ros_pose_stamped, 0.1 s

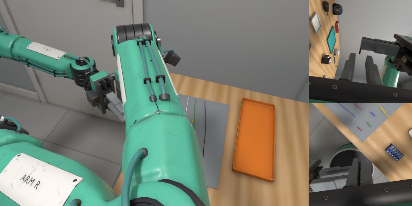R 313 -443 1023, 1 -1 -100, -54 -84 0, 3. L 310 -401 1015, -55 -84 0, 1 0 100, 20. Camera -70 -609 1506, 65 21 -73, 32 -95 1
right_pose: {position: {x: 0.3130, y: -0.4433, z: 1.0232}, orientation: {x: 0.959, y: -0.282, z: 0.004, w: 0.002}}
right_gripper: {position: 0.0031}
left_pose: {position: {x: 0.3104, y: -0.4011, z: 1.0146}, orientation: {x: 0.678, y: -0.199, z: -0.205, w: 0.677}}
left_gripper: {position: 0.0203}

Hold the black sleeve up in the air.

right_pose: {position: {x: 0.3131, y: -0.4435, z: 1.0230}, orientation: {x: 0.960, y: -0.282, z: 0.003, w: 0.002}}
right_gripper: {position: 0.0042}
left_pose: {position: {x: 0.3038, y: -0.4125, z: 1.0141}, orientation: {x: 0.678, y: -0.199, z: -0.205, w: 0.677}}
left_gripper: {position: 0.0173}
